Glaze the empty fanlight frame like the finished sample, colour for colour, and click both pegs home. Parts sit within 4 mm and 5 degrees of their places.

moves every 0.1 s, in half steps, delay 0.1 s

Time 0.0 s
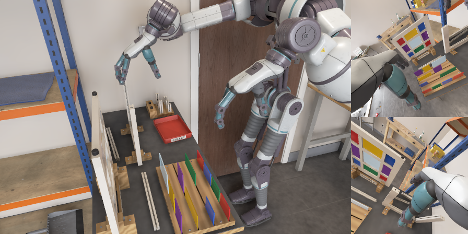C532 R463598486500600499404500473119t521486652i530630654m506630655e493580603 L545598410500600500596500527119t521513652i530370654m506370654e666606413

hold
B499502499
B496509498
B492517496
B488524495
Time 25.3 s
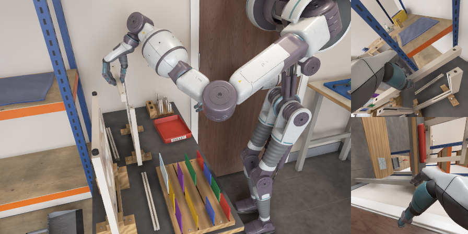C532 R542699605456568558421502438119t521486652i530630654m506630654e694645621 L441610512498600500597502526013t521456655i531422656m504423656e537608440

L590552492e551544461
L568582491e553550467
L546600491e555552475
L528610493e552550481
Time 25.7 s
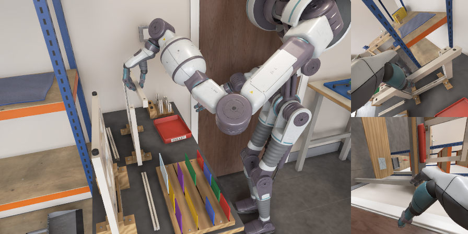C532 R542699605456568558421502438119t521486652i530630654m506630654e694644621 L458622510499600500597501526013t521456655i531422656m504423656e549618433

L518608492e550544485
L518610494e550542487
L518610494e548540489
L518610494e548538491
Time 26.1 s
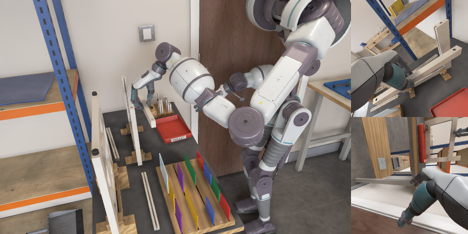C532 R542699605456568558421502438119t521486652i530630654m506630654e694645621 L462646509500600500597500526013t521456655i531422656m504423656e560627430

L516610494e546538493
L514602492e544532495
L514600494e540530497
L508574496e528522501
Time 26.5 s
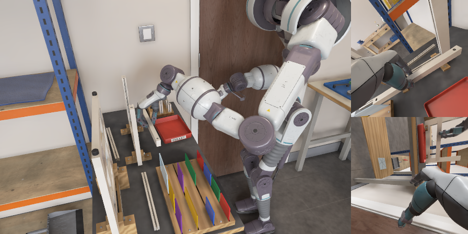C532 R542699605456568558421502438119t521486652i530630654m506630654e694645621 L466672507500600500597500526013t521456655i531422656m504423656e569634429

L506552500e518516502
L500526500e508508502
L500512500e504502500
hold
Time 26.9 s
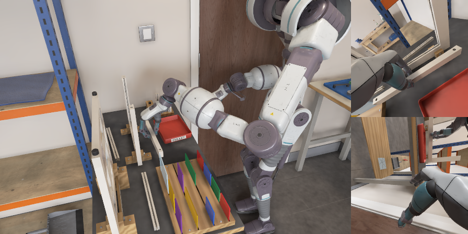C532 R542699605456568558421502438119t521486652i530630654m506630654e694645621 L466679507500600500597500526013t521456655i531422656m504423656e571637430

hold
hold
L500500500
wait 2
L502504500502502498500
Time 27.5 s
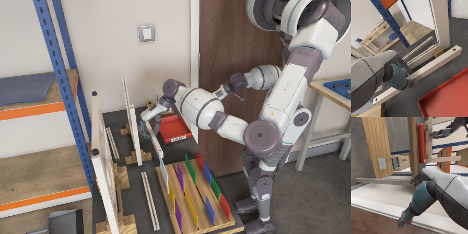C532 R542699605456568558421502438119t521486652i530630654m506630654e694644621 L466679507500600500597500526013t521456655i531422656m504423656e571637430

L504512500504506498500
L504526500504508498500
L502538500504506498500
L500540500
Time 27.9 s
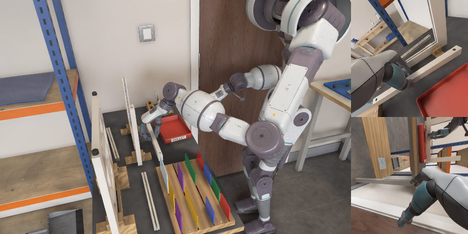C532 R542699605456568558421502438119t521486652i530630654m506630654e694644621 L467686507502600503598498521013t521456655i531422656m504423656e573637429

L500534500502502500500
L502526500
L502518500
L500508500
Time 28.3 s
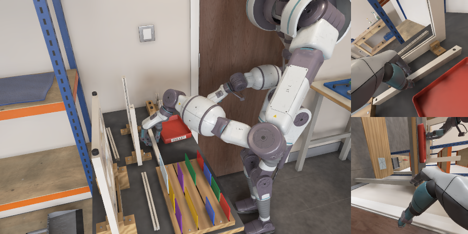C532 R542699605456568558421502438119t521486652i530630654m506630654e694645621 L467691507502600503598497520013t521456655i531422656m504423656e575639430

hold
hold
Lt500511500i500496500m500495500
Lt503513499i500493500m500490500
Lt506511499i500491500m500490500
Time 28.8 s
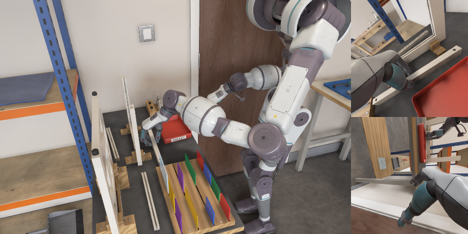C532 R542699605456568558421502438119t521486652i530630654m506630654e694644621 L467691507502600503598498520021t522461655i531419656m504420655e575639430

Lt503515499i500494500
Lt498506500i500500499m501500500
Lt496501499m501502499
Lt496496499i499502499
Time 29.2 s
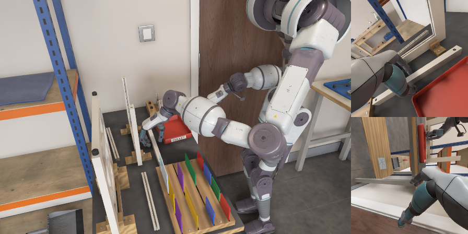C532 R542699605456568558421502438119t521486652i530630654m506630654e694644621 L467691507502600503598498520037t523472654i531415655m505415655e575639430

hold
Lm501501500
Lt500499500
Lt500499500
hold
L500498500
L500486500
L500468498e490486492
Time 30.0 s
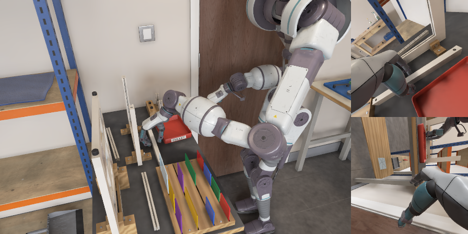C532 R542699605456568558421502438119t521486652i530630654m506630654e694644621 L467691507502600503598498520032t521468653i530416654m506416655e575639430

L504446490498500500500e490478482
L512436478e497476472
L529442457498500500500e517474454
L539450433496498502500e533470439
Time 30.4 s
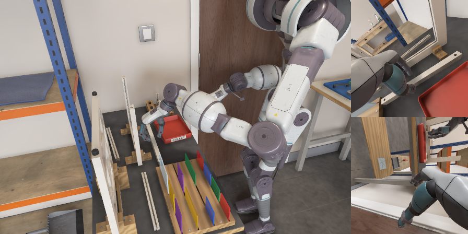C532 R542699605456568558421502438119t521486652i530630654m506630654e694644621 L469679504501600502598498520032t521468653i530416654m506416655e576634423

L546454419494498502500
L550460415494498500500
L550462413494498500500
L550470411494500500500
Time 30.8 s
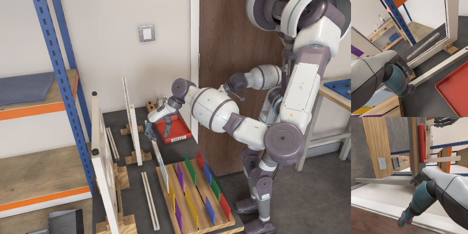C532 R542699605456568558421502438119t521486652i530630654m506630654e694644621 L479670487500600498598501522032t521468653i530416654m506416655e587626408

L548478409494500500500e563444429
L548482407494498500500e565438433
L548484405494498500500e569436437
L550488405492498500500e571432439
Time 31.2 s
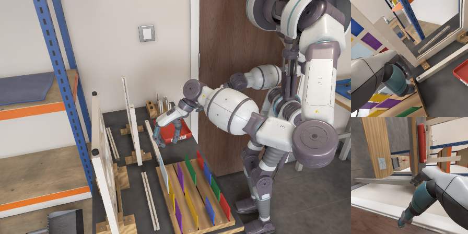C532 R542698605456568558421501438119t521486652i530630654m506630654e694645621 L490664467499600494597503523032t521468653i530416654m506416655e602613394

L550488407492500500500
L548484407494500502500
L548486405494498502500
L548488405494498500500
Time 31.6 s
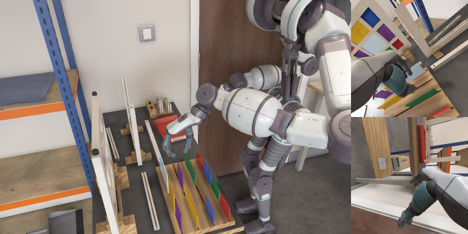C532 R542699605456568558421501438119t521486652i530630654m506630654e694644621 L501662446497599488597505523032t521468653i530416654m506416655e618596382

L548490405494498500500
L548492405494498502500
L546500405494500502500
L544506405494500500500
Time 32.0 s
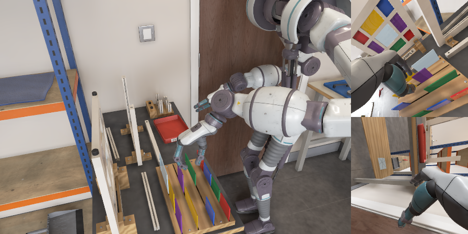C532 R542699605456568558421502438119t521486652i530630654m506630654e694644621 L511660426496599483597507524032t521468653i530416654m506416655e632574376

L544514405494498500500
L542522407494498502500
L534530421494500502500
L525538439
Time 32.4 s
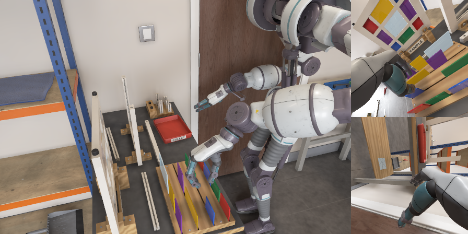C532 R542699605456568558421502438119t521486652i530630654m506630654e694644621 L521663406496598479597509524032t521468653i530416654m506416655e638557375

L515540466498498500500
L506536488
L502524500
L500512500
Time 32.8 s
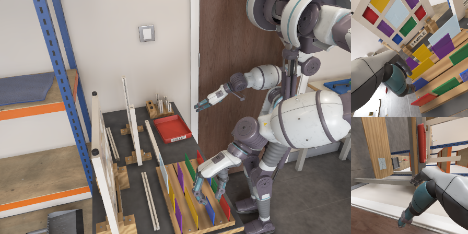C532 R542699605456568558421502438119t521486652i530630654m506630654e694644621 L523672399496597478597510524032t521468653i530416654m506416655e638558375

hold
hold
hold
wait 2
L500508498
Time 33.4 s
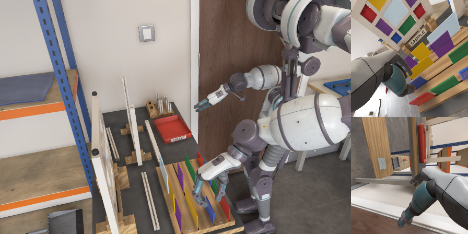C532 R542699605456568558421502438119t521486652i530630654m506630654e694644621 L523672399496597478596510524032t521468653i530416654m506416655e638559375

L500516496
L500524496
L500526498
L500524498
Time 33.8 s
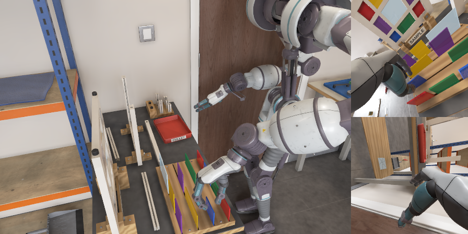C532 R542699605456568558421502438119t521486652i530630654m506630654e694644621 L523676399496597478597510524032t521468653i530416654m506416655e638562375

L500518498
hold
L500504502
hold
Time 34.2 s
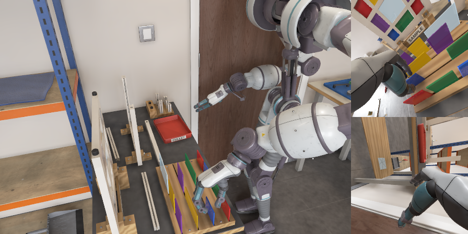C532 R542699605456568558421502438119t521486652i530630654m506630654e694645621 L523679398496597478596510524032t521468653i530416654m506416655e638564375

hold
hold
hold
L502500500
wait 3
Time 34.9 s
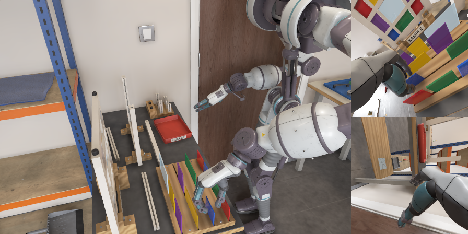C532 R542699605456568558421502438119t521486652i530630654m506630654e694644621 L523679399496597478596510524032t521468653i530416654m506416655e638564375

Lt499487500i501508500m499508501
Lt500483499i501515496
Lt501483498i500516495m500508501
Lt503484497i499515495m501510499
Li499512496
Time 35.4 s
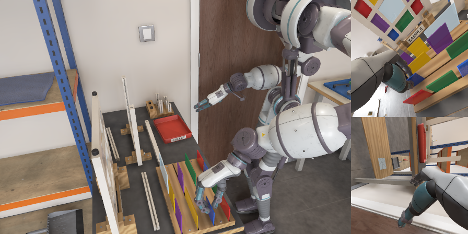C532 R542699605456568558421502438119t521486652i530630654m506630654e694644621 L523679399496597478596510524003t522452652i530431651m506426656e638564375

Lt503482495i500513495
Lt504477492i500515493m500502499
Lt504474490m500503498
Lm499504497
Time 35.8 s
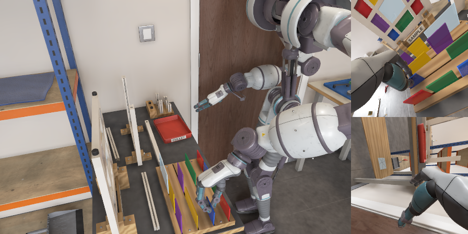C532 R542699605456568558421502438119t521486652i530630654m506630654e694644621 L524679398496597478596510525000t523450653i531431651m506430655e638564375

Lm499506497
Lt503477490i498514494m500508496
hold
L500498498
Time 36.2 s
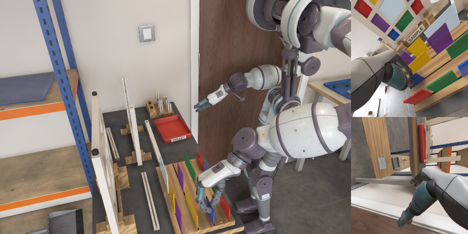C532 R542699605456568558421502438119t521486652i530630654m506630654e694644621 L524679399496597478596510525000t522449653i531431652m505430655e638564375

L500484498
L498466502
L496448510
L492436520
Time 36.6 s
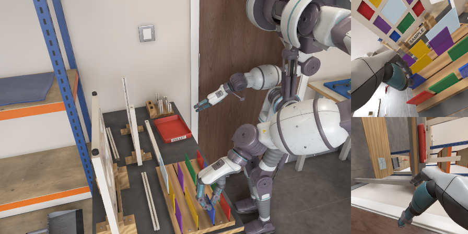C532 R542699605456568558421502438119t521486652i530630654m506630654e694645621 L523672399496597478596510524000t523449652i531431652m505430655e638559375

L481438548t504477490m502503500
L472448573502502498500m502505499
L468452587m502507499
L466452591m501510497
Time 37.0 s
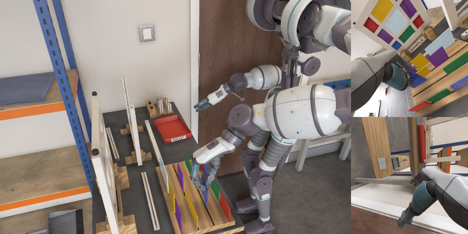C532 R542699605456568558421502438119t521486652i530630654m506630654e694644621 L518660413496598478597509524000t523449652i531431652m507429656e636563375

L462454595t503477490m500512495e458582509
L460460597500500498500t502477490m499512493
L456466597
L454474599502500498500
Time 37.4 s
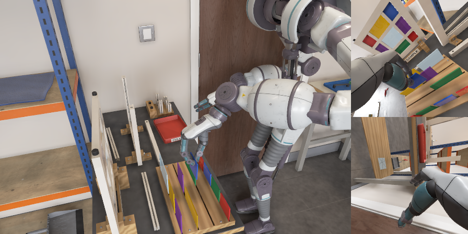C532 R542699605456568558421502438119t521486652i530630654m506630654e694645621 L510652433497598479597508524000t523450653i531431652m505432655e625583378

L452482599502500498500
L450488599
L446496599500502498500e401590558
L444502599502502498500e399578564
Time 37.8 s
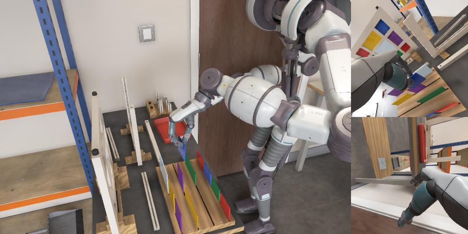C532 R542699605456568558421502439119t521486652i530630654m506630654e694645621 L499649455498598480597506523000t523450653i531431652m505432654e606605388

L444504597e403572570
L444506597502500498500e406564574
L442504595502502498500e408552576
L438508591e412544578
